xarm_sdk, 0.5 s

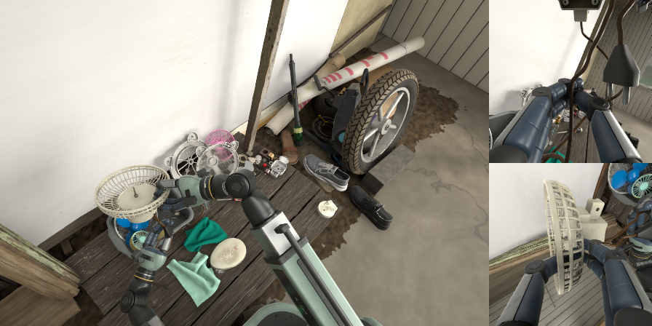R 649 -50 609, 66 61 -44, -51 -7 -86, 0, tips 0 6 138, 12 18 149, -12 17 149. L 656 -59 414, 47 -84 28, -87 -38 31, 0, tips 0 -11 138, 12 11 141, -12 10 141. Camera 250 83 1340, 36 -43 -82, -68 -72 8
right.set_servo_cartesian([649.2, -50.3, 608.6, -117.3, 15.5, -55.3])
right.set_gripper_position(0)
right.move_thumb(0.0, 6.4, 138.1)
right.move_index(11.5, 18.5, 149.4)
right.move_middle(-11.5, 17.3, 149.3)
left.set_servo_cartesian([656.2, -58.9, 414.3, 48.3, -65.3, 68.2])
left.set_gripper_position(0)
left.move_thumb(0.0, -11.1, 137.7)
left.move_index(11.5, 10.5, 140.7)
left.move_middle(-11.5, 10.2, 140.8)

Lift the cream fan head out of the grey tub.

right.set_servo_cartesian([656.0, -63.4, 603.5, -117.3, 27.8, -57.9])
right.move_thumb(0.0, 27.4, 119.6)
right.move_index(11.5, -15.8, 132.2)
right.move_middle(-11.5, -15.8, 133.1)
left.set_servo_cartesian([657.0, -71.3, 416.9, 22.7, -52.1, 98.3])
left.move_thumb(0.0, -28.0, 124.8)
left.move_index(11.5, 25.2, 130.5)
left.move_middle(-11.5, 24.7, 130.4)
